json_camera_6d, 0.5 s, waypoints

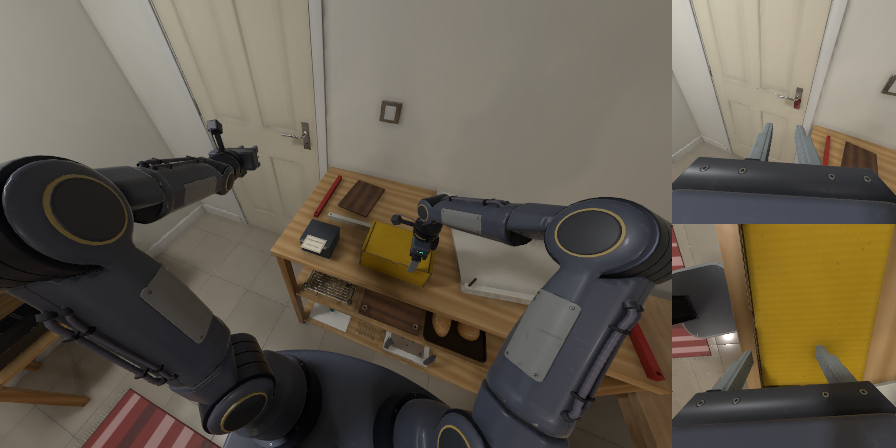R 254 108 737, 1 65 76, 35 -71 61, 87. L -261 -221 667, 1 -54 84, 100 1 -1, 30. Base. Head 14 48. Camera 1586, 0 -67 -75
{"right": {"position": [0.254, 0.108, 0.737], "rotation": [-0.937, -0.260, 0.233, 0.349, -0.712, 0.609], "gripper": 0.087}, "left": {"position": [-0.261, -0.221, 0.667], "rotation": [0.001, -0.844, -0.536, 1.000, 0.007, -0.010], "gripper": 0.030}, "base": [0.000, 0.000, 0.000], "head": [0.249, 0.841]}

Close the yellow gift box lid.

{"right": {"position": [0.255, 0.111, 0.740], "rotation": [-0.937, -0.261, 0.233, 0.350, -0.703, 0.619], "gripper": 0.087}, "left": {"position": [-0.258, -0.221, 0.667], "rotation": [0.001, -0.844, -0.536, 1.000, 0.007, -0.009], "gripper": 0.030}, "base": [0.000, 0.000, 0.001], "head": [0.248, 0.841]}
